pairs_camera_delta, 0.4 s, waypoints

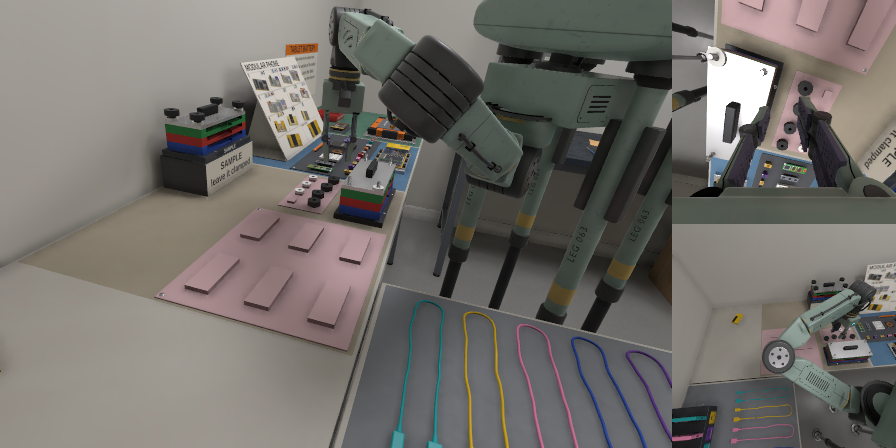R 4 -159 843, -9 88 46, -100 -7 -6, 36. Base. Camera 381, 9 -88 -46

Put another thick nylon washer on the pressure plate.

position x=-87 y=+32 z=+79 rotation rx=+1.4 ry=-11.7 rz=-5.8 | base forward=+0 left=+0 turn_left=+0.0
